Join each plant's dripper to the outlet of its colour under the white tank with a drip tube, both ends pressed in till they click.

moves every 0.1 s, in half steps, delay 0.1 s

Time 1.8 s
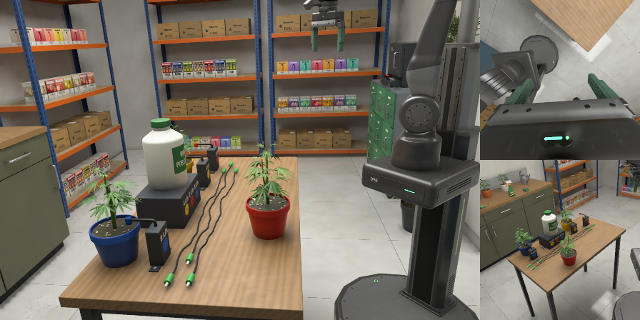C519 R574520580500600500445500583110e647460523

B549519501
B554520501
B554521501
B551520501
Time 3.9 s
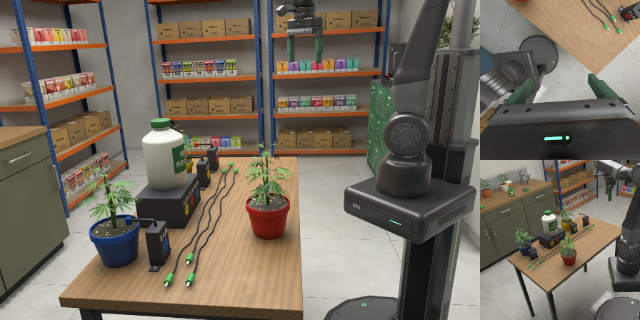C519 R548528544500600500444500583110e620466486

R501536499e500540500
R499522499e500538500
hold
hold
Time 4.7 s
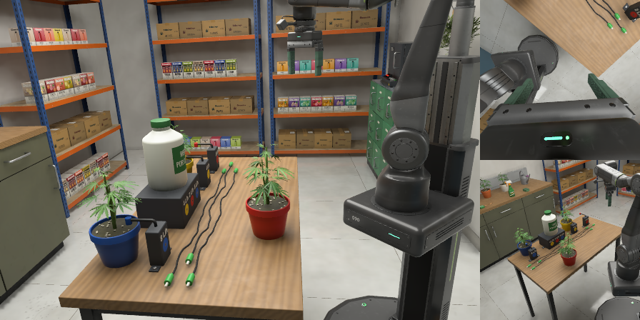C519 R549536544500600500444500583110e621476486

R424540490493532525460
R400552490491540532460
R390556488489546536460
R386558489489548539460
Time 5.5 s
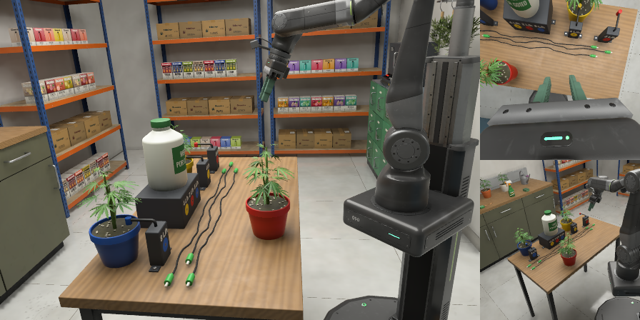C519 R512555541460591500495498600028e610475492

hold
hold
hold
hold
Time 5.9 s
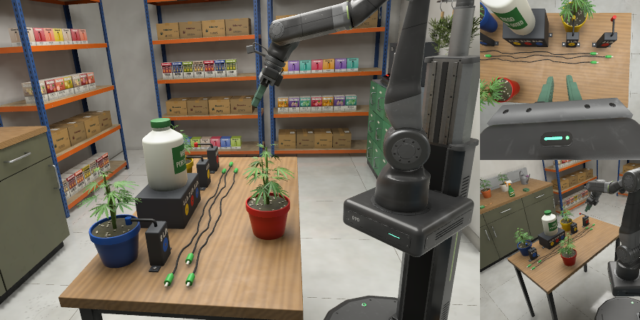C519 R506558541453588501503500600025e608475492

hold
R492524515500510500500
R484550533499522499500
R478564544497538497500
R477568550497550497500
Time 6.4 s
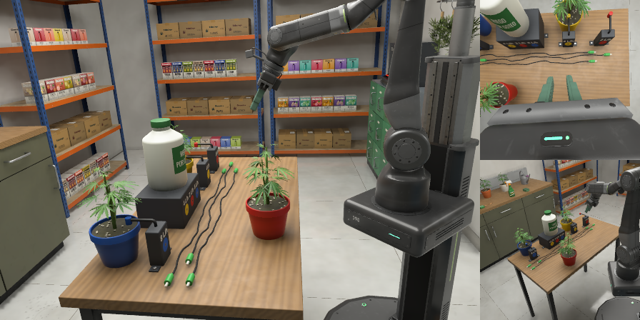C519 R505563545454589505511501599025e603475494

R479572551497554497500
R479572551497556497500
R480572550496556498500
R482570548496556498500
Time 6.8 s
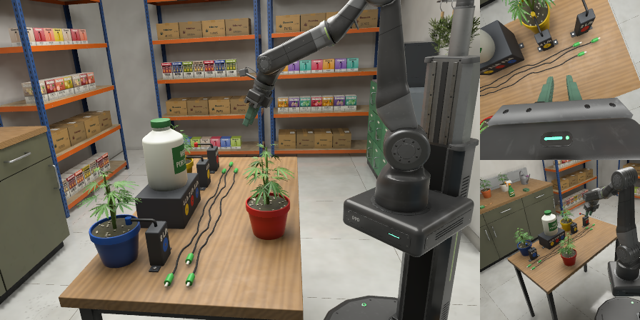C519 R500579556461590519549502587025e588478500

R482570548497556497500
R482570548497556497500
R482570548497558497500
R482570548497558497500
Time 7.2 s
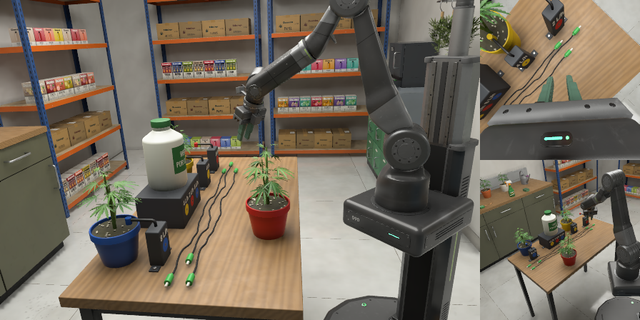C519 R495595567474592530581503559025e570485508

R483570547497556497500
R483570547496556498500
R483570547496556498500
R483568544497554497500
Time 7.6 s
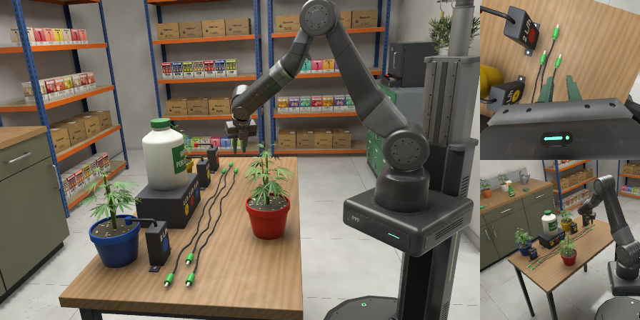C519 R491610578491593535598502520025e553496516

R485560537497542497500
R487550530499528499500
R493528519500514500500
hold
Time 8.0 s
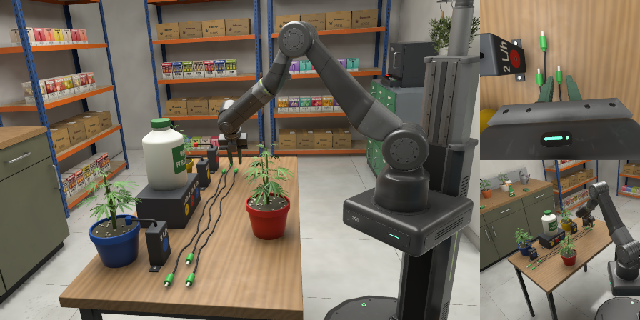C519 R487624587505594534599499487025e540509524

hold
hold
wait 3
R503496497
hold
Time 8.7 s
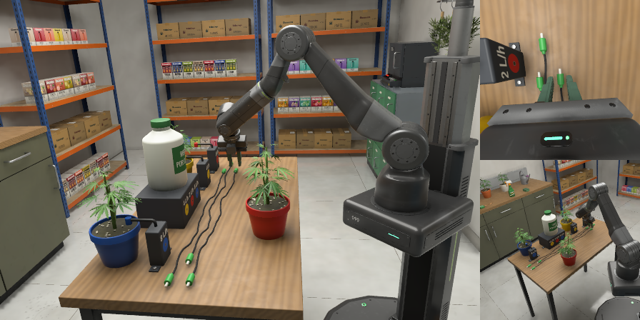C519 R487625588505594534599500486025e539510525

hold
hold
R503516500
R503532500
R501536499499502501500
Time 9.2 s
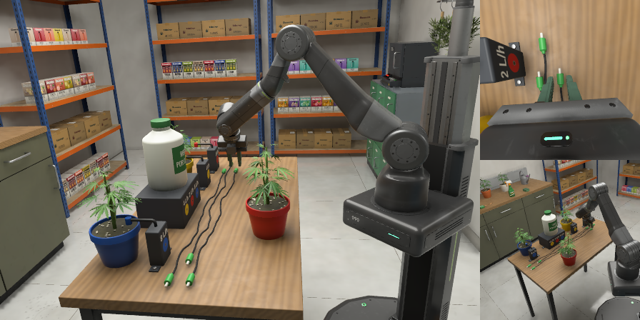C519 R487626588505594534599500486025e539511525

R501530499
R501516499501500501500
hold
hold
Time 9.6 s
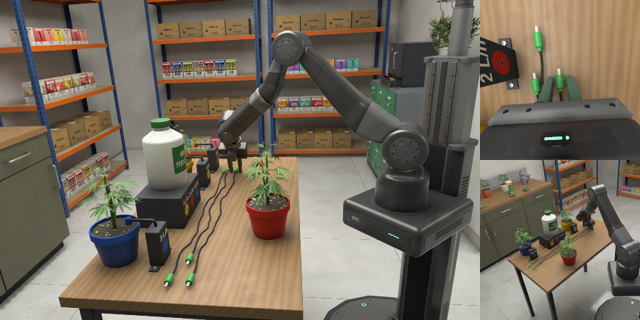C519 R487633588505594534599500485025e536514527

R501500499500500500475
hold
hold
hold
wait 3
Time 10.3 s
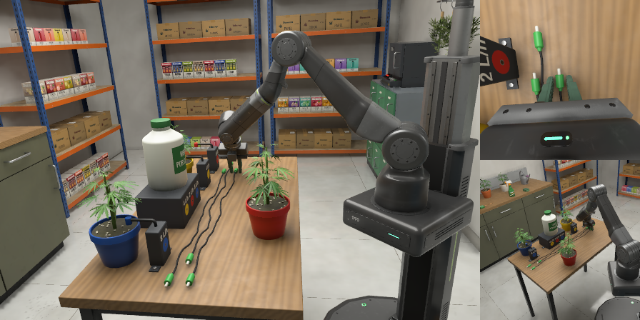C519 R487633588505594534599500485022e536514527

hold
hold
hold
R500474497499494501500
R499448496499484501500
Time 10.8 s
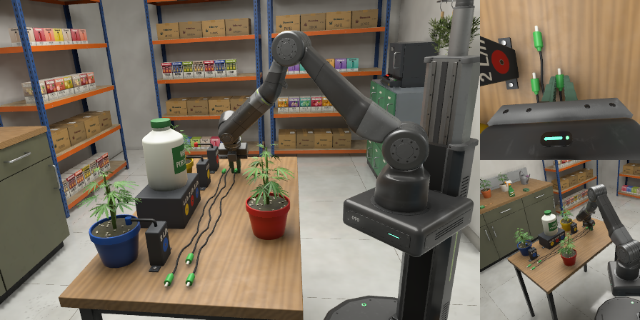C519 R487632587505594534599500486014e536514527

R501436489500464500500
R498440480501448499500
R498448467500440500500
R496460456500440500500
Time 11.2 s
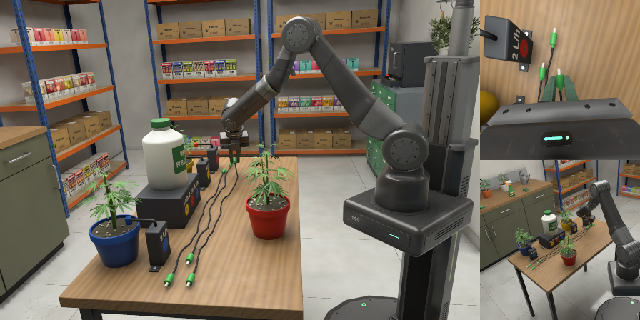C519 R486620584494594534599500516016e544505523

R498476446500440500500
R497490439500438500500
R497498436500438500500
R498502435500440500500
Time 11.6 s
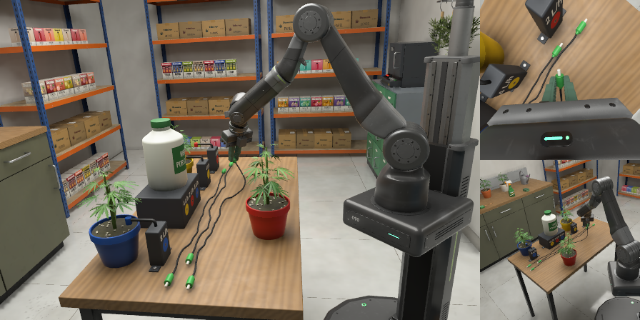C519 R485615572480594528581500559014e551498517

R498506435500440500500
R494510439500438500500
R479518452500438500500
R462524469500442500500
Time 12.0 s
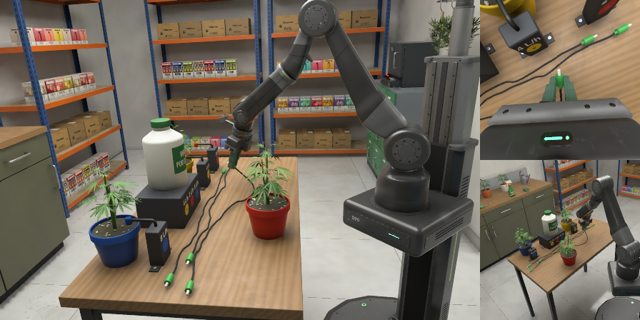C519 R484617559469594516546500589014e553495513

R453526486500452500500
R451522498500466500500
R466514501500482500500
R484504500
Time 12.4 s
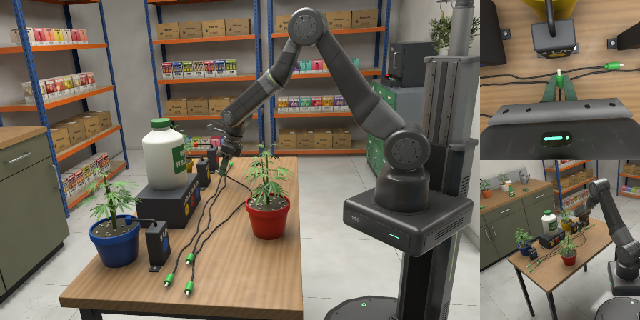C519 R473623557466594506516500599014e547500515

hold
hold
hold
R534500505500516500500
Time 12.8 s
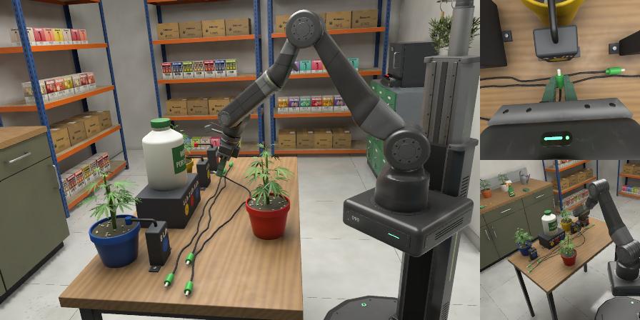C519 R472623557466594505515500599014e545501516

R568502507500534500500
R578516506500548500500
R569534506500554500500
R545542503500540500500
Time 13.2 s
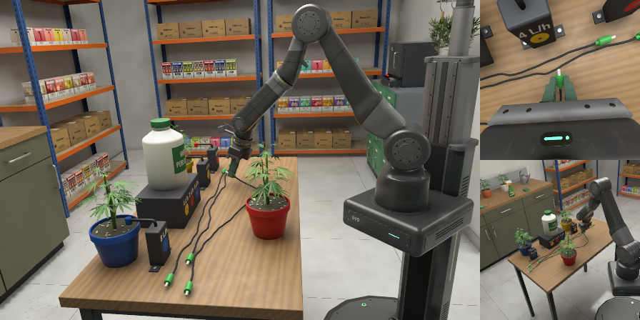C519 R485626558469594514542500591014e549498515

R524536500500522500528
R511522498500510500500
hold
hold
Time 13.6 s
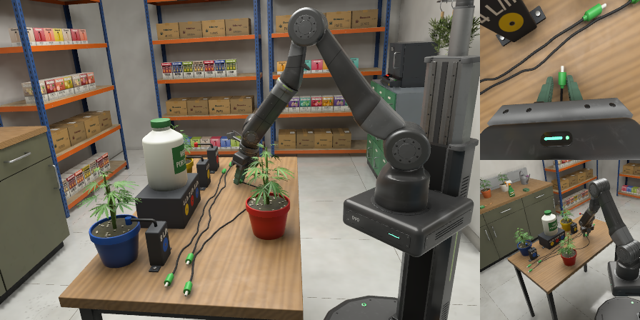C519 R490632558471594519555500583037e546500515

hold
hold
hold
hold
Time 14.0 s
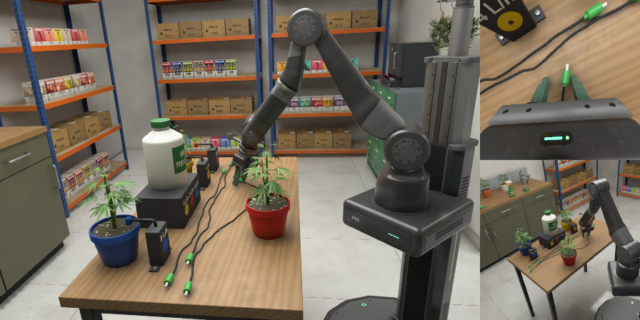C519 R490633558471594519555500583042e546500515

hold
R502500514500522500500
R504502526500540500460
R503502519500530500460
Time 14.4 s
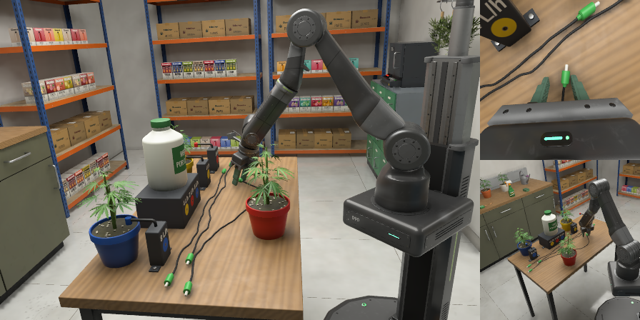C519 R490633560474594522564500577042e546501516

R502500506500510500460
hold
R501500499500500500464
hold
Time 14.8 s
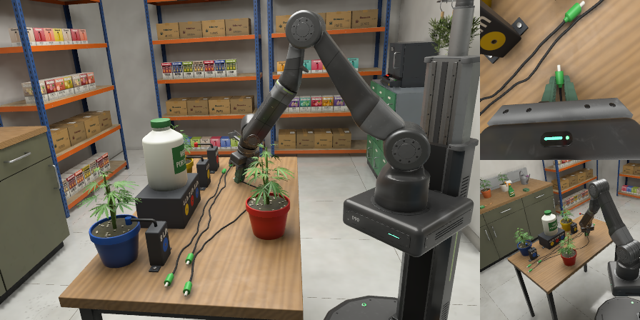C519 R490633562476594524570500571015e545502516

hold
hold
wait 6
R500472497500492500500
R498442494500482500500
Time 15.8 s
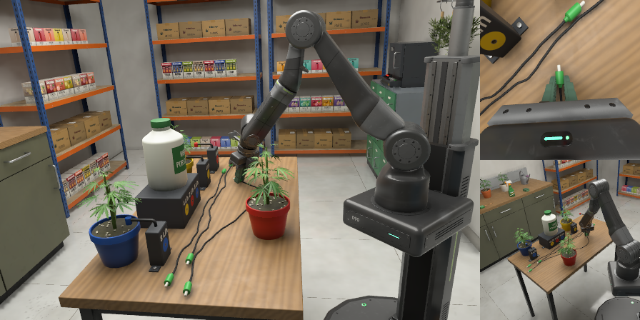C519 R490632562476594524570500572014e545502516

R491426487500466500500
R479432479500448500500
R459466475500440500500
R442502477500442500500
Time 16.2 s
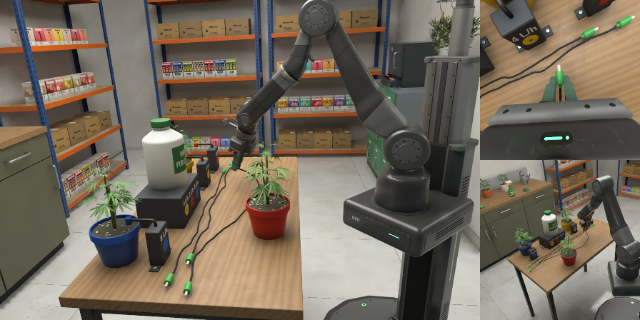C519 R486618558470594515545500589014e553495513

R436524488500452500500
R441526496500466500500
R462516502500482500500
R483504502
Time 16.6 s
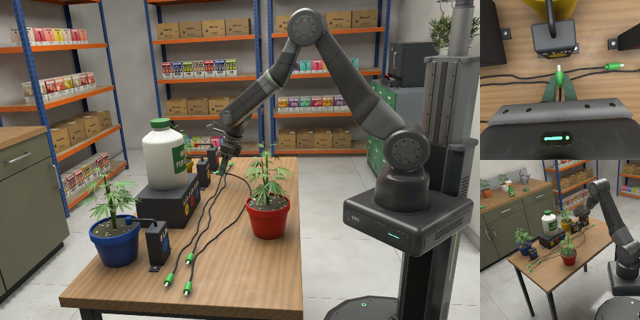C519 R473623557467594505515500599014e546500516

hold
hold
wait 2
R499500501
R494502502
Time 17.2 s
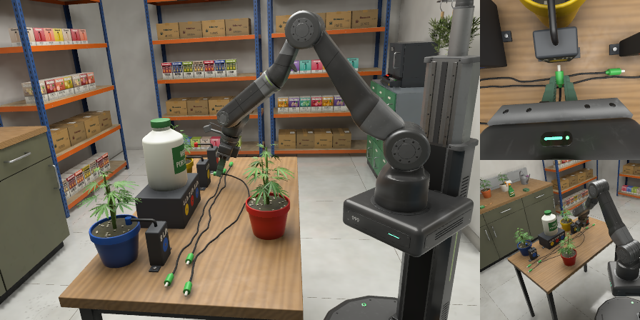C519 R472623557467594505515500599014e545502516

R490500501
R487498501
R487498501
R486500502500500503500
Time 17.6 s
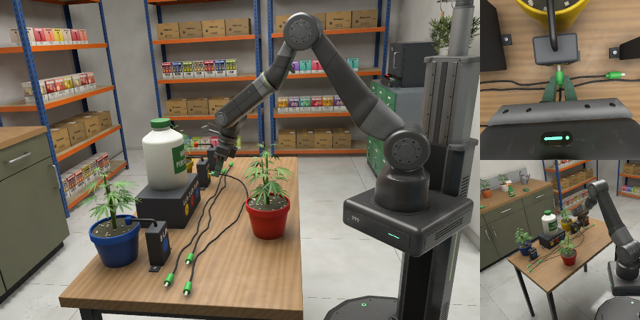C519 R469624557467594505515500599014e543503517

R479500503501500504500
R471500504502500506500
R467500505502498509500
R463500506
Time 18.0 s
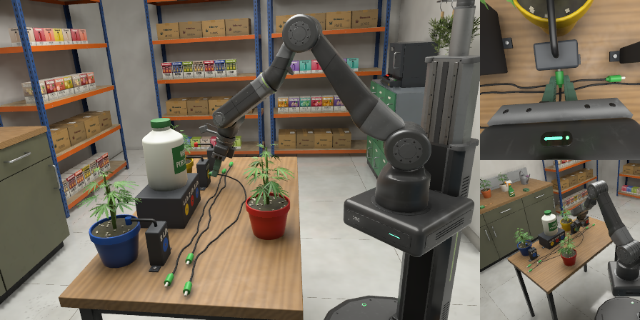C519 R468624557467594505514500599014e542504517

R463502506502500511500
R463502506503502513500
R464500505504502510500
R464500505502500506500
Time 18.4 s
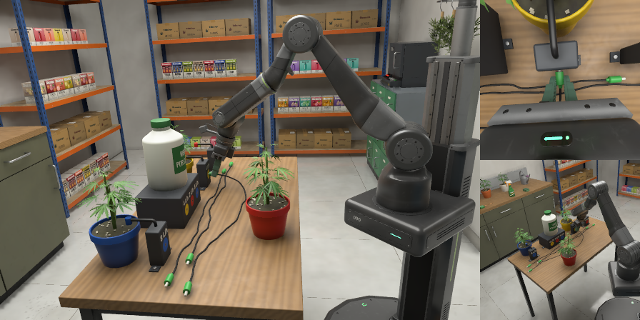C519 R467624558466594504515501599014e542505517

hold
R473502505
R484500503
R496500501503500503500
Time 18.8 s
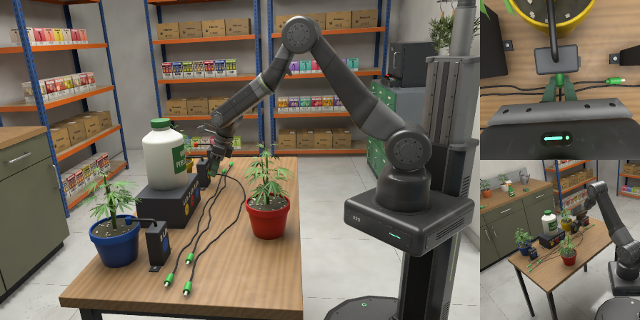C519 R466624558467594504514501599014e541505517

R503498500500500500500
R507498499500500500500
hold
R506498498501500499500
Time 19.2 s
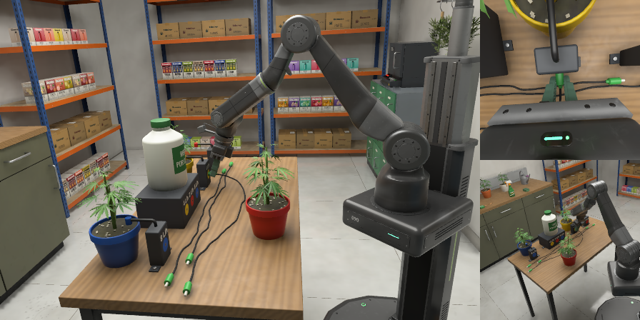C519 R466624558467594504514500599014e542504517

hold
hold
R497500500500500503500
R490500501
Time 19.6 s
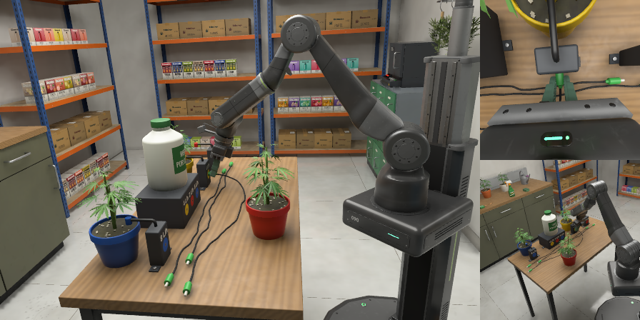C519 R466624558467594505514500599014e542504517

R481500503501500504500
R474500504501500507500
R471502504502498509500
R470502505502496511500
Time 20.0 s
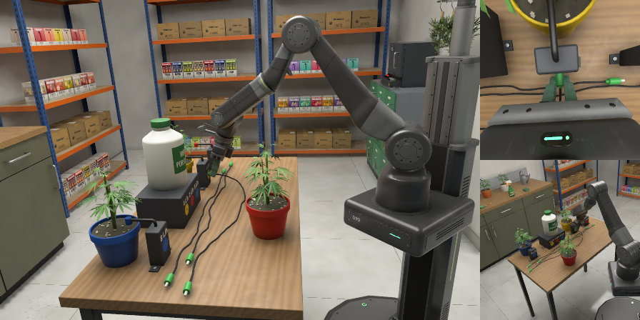C519 R466624558467594504514500599014e541505517

R470502505503498513500
R470502505503502513500
R469502504504504510500
R469502504502506509500
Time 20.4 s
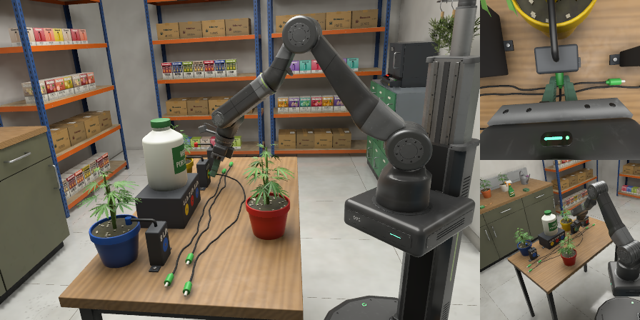C519 R466624558465594504514501599014e541505517

R469502504501502507500
R471502504501498507500
R484500503501498504500
R496500501501498501500
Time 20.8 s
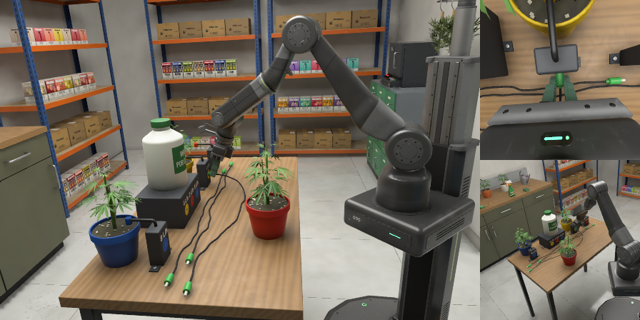C519 R466624558466594504515501599014e541505517

R503500500501500499500
R504498499501500499500
R506500498
hold
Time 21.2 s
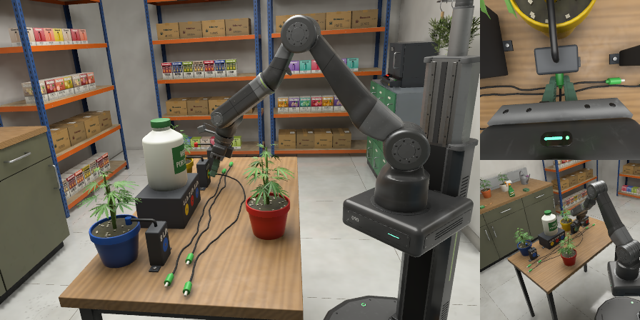C519 R466624558467594505514500599014e542504517

hold
R506498498499500499511
hold
R507500499
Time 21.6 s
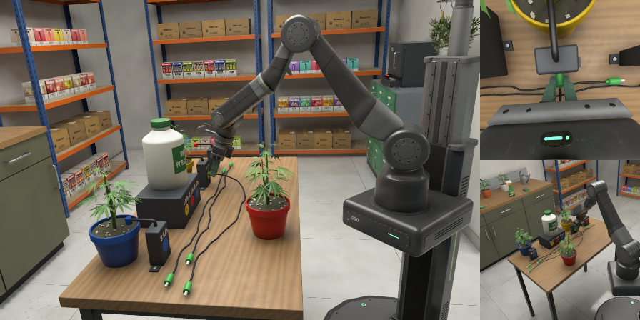C519 R466624558466594505514500599014e542504517

hold
hold
hold
R509482498501502499500
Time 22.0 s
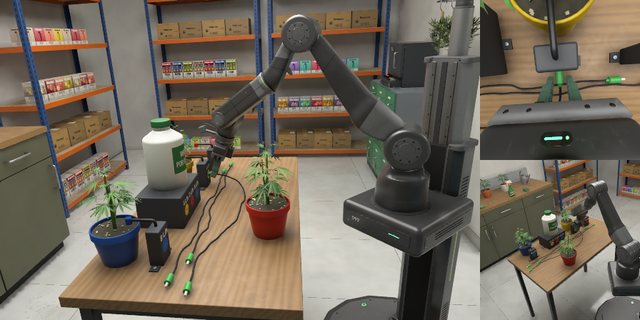C519 R467624558467594504514500599025e542504517

R521456497500506500500
R541448498500520500525
R562464504501542501500
R561482521501556501500
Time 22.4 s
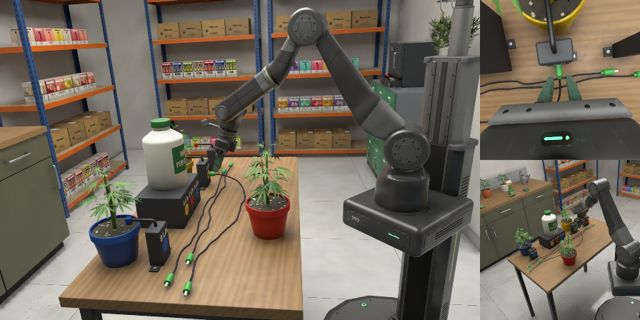C519 R472617557468594507522500598025e548499515

R542494551500560500500
R525500574500562500500
R515504580500562500500
R509500580500562500500
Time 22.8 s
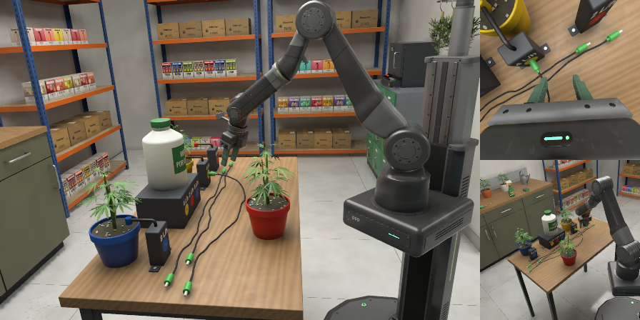C519 R481615567473594521561500579050e551497515

R508500581500562500500
R508502578503560500500
R508508578503560500500
R508518576501562501500
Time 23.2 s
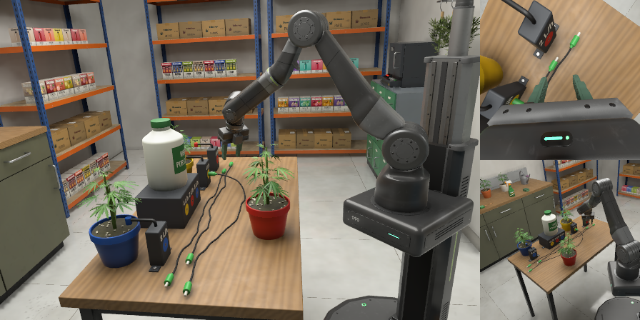C519 R483615585486594530590500543050e547502522

R510528571501562501500
R509532564500554500500
R508534560500542500500
R506528546501528501500
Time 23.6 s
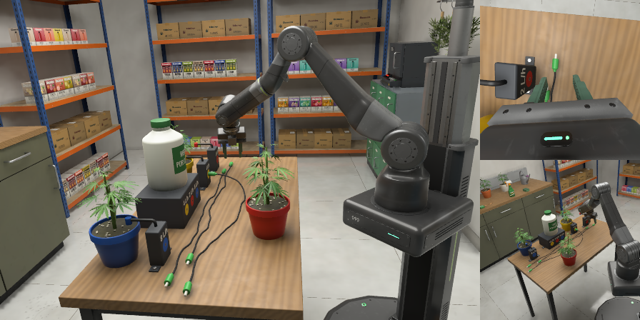C519 R485621601500594534600500499050e541512532

hold
R501500501
hold
hold
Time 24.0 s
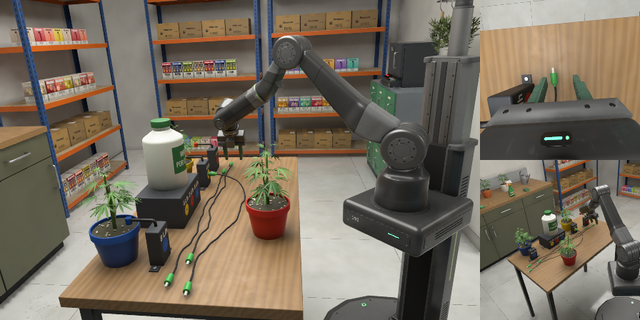C519 R485625607504594534599500487050e538517536

R500516500
R500532500
R500536500
R501530501
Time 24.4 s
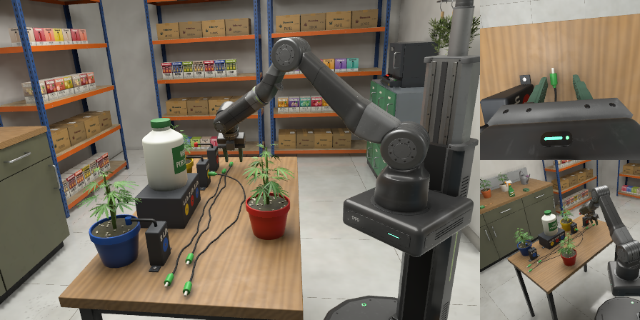C519 R485629607504594534599500487050e537519536

R503518500
R501504499
R501500499500500500460
R501500499500500500460
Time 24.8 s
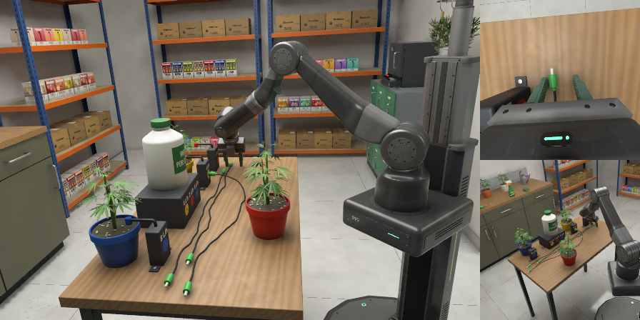C519 R485633608504594534599500487050e536521537

R501500499500500500460
hold
R500500500500500500471
hold
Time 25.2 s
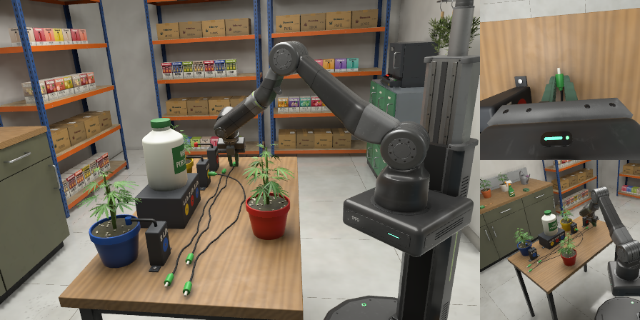C519 R485633608504594534599500487015e536522537

hold
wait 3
R503478497500496500500
R506456498500488500500
R509450495500468500500
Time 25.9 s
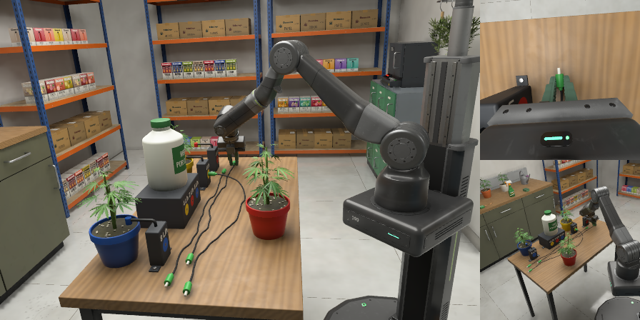C519 R485630607504594534599500490014e536521537

R513460491500448500500
R518464490500440500500
R522466486500438500500
R524470482500438500500
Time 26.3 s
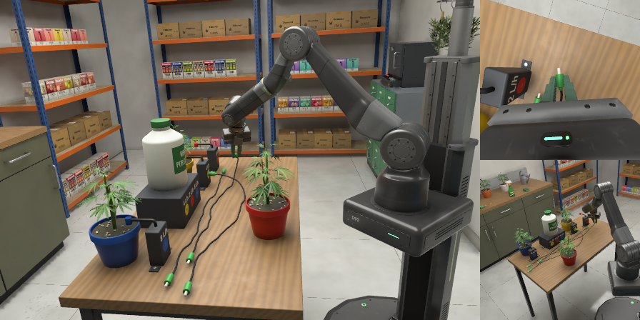C519 R488621606491594533596500528014e544511535

R524474479500438500500
R520486474500438500500
R512498471500438500500
R491508478500438500500
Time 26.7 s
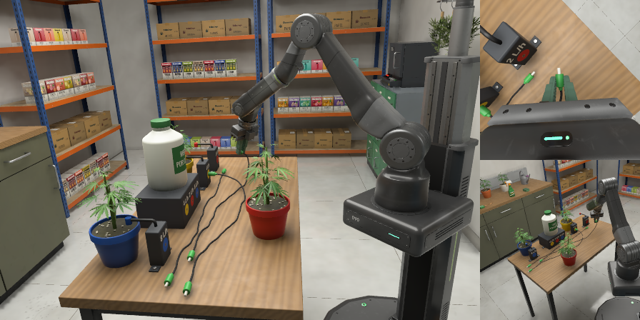C519 R492617601477594525573500568014e552503533

R472514487500438500500
R462518493499438499500
R459514496500440500500
R457512500500452500500
